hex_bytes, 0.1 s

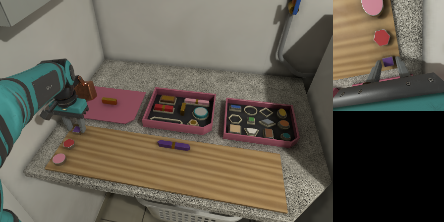R -329 646 627, 0 100 0, -98 0 21, 40. Camera 678, -2 68 74, 100 2 0

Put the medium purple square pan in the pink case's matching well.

7FC80880C800800800A32
